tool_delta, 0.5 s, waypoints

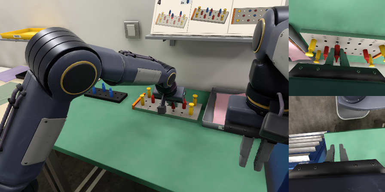R 178 279 226, 0 100 0, -90 0 43, 13. L 94 397 622, 25 82 52, -90 0 43, 14. Base. Camera 451, -3 49 87, 100 7 0

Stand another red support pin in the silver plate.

R500500500 L501499503500500500486 B500500500
